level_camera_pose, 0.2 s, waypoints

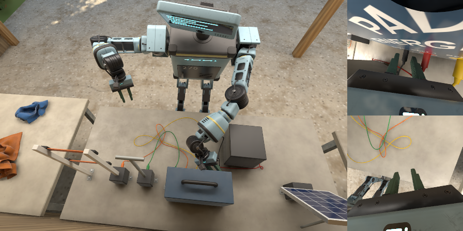R -268 767 556, 12 94 -32, -94 0 -34, 31. L 199 940 207, 56 68 -47, -75 66 5, 31. Base. Camera 997, -2 86 50, 100 2 0
R433692389512594468406500466031 L550735302556568453425566505031 B500500500

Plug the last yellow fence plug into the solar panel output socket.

L546731308556570455423563502031
